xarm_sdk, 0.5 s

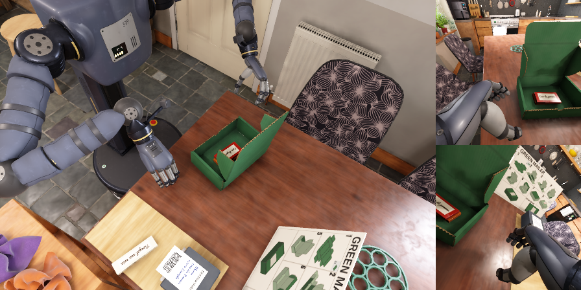R 455 -199 863, 0 0 -100, 98 -19 0, 60, tips 15 9 124, 21 85 125, 4 84 125, -13 85 122, -28 87 110. L 494 204 888, 2 -57 -82, -100 -7 2, 75, tips 15 -2 124, 21 -92 126, 4 -92 125, -13 -92 122, -27 -93 108. Base. Camera 775 -443 1612, -28 47 -84, 81 59 6
right.set_servo_cartesian([455.2, -199.1, 863.5, 179.8, -0.1, 79.2])
right.set_gripper_position(534)
right.move_thumb(14.7, 9.0, 124.3)
right.move_index(20.8, 84.5, 125.3)
right.move_middle(3.5, 84.2, 125.1)
right.move_ring(-12.8, 84.7, 121.5)
right.move_little(-27.6, 86.9, 109.6)
left.set_servo_cartesian([493.7, 203.8, 887.5, 178.4, -35.1, -84.8])
left.set_gripper_position(667)
left.move_thumb(14.6, -1.6, 124.5)
left.move_index(20.9, -92.0, 125.6)
left.move_middle(4.0, -91.9, 125.2)
left.move_ring(-12.7, -92.1, 121.7)
left.move_little(-27.4, -93.2, 107.7)
base.move(0.0, 0.0, 0.0)

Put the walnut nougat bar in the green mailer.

right.set_servo_cartesian([462.2, -323.8, 861.4, 179.8, -0.1, 77.3])
right.move_thumb(14.8, 10.0, 124.3)
right.move_index(20.7, 84.6, 125.3)
right.move_middle(3.5, 84.7, 125.1)
right.move_ring(-12.8, 84.9, 121.5)
right.move_little(-27.5, 86.9, 109.6)
left.set_servo_cartesian([493.8, 204.0, 887.9, 178.4, -35.0, -84.8])
left.set_gripper_position(666)
left.move_index(21.0, -91.8, 125.6)
left.move_middle(4.0, -91.8, 125.2)
left.move_ring(-12.7, -92.3, 121.7)
left.move_little(-27.4, -93.4, 108.0)
base.move(0.2, 0.0, 0.0)
